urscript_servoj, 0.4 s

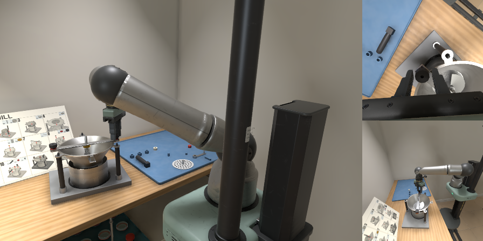R joints -62 62 -83 97 63 80 111, 556 123 200, 1 0 -100, -61 79 0, 37. Torso joints 590. Base. Camera -352 550 567, 72 -63 -29, -65 -76 2
servoj([-1.0802, 1.0763, -1.4472, 1.6974, 1.0929, 1.3986, 1.9404])
rq_move(169)
set_torso([0.590])
set_base([0.000, 0.000, 0.0000])

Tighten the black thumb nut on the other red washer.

servoj([-1.0706, 1.0137, -1.3838, 1.6954, 1.0242, 1.3476, 1.5451])
set_base([0.000, 0.000, -0.0002])
